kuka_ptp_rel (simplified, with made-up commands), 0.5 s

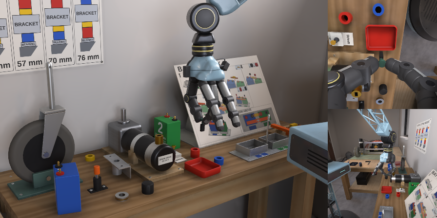R joints 21 41 66 121 -46 53 -122, 508 270 931, -5 -1 -100, -97 -25 5, 8, tips 0 -17 175, 30 104 172, 0 14 177, -30 105 172. Torso joints 468. Camera -508 786 1286, 89 -35 -28, -36 -93 1

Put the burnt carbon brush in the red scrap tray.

PTP_REL {A1 -0.69, A2 1.48, A3 -1.35, A4 0.58, A5 -2.29, A6 -1.19, A7 1.44}
GRIP(0.0)
SET_index({index_x 0.0, index_y -4.2, index_z 1.9})
SET_ring({ring_x 0.0, ring_y -2.6, ring_z 1.2})
